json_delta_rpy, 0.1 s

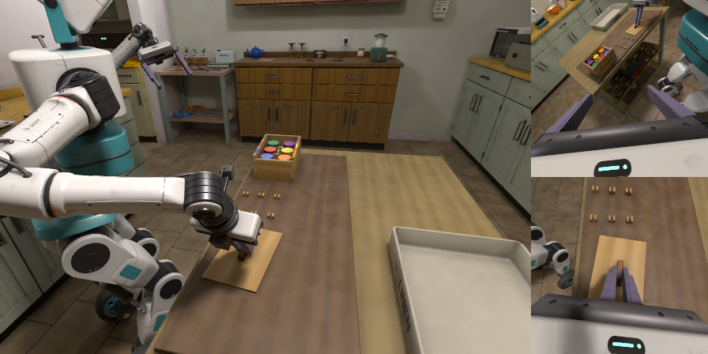R 218 -563 39, 44 26 -86, 51 -86 0, 13. L 421 181 297, 9 -76 -65, -97 7 -22, 128. Base. Camera -61 -994 503, 55 69 -48, 77 -63 -2

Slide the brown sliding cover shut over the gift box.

{"right": {"position": {"x": 0.2, "y": -0.2, "z": 10.5}, "grip": 0.06}}
